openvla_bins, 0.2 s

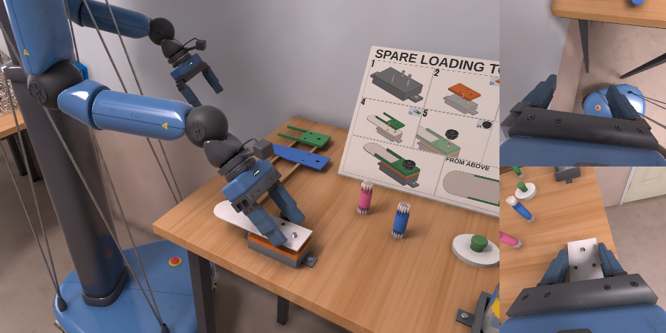R 64 106 694, 62 78 1, -55 45 -71, 57. L -124 -206 1184, 56 77 29, -51 60 -61, 94. Base. Camera 1367, -1 -85 -53

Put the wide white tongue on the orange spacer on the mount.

128 131 130 128 128 128 114 128 128 128 128 128 128 255 128 128 128
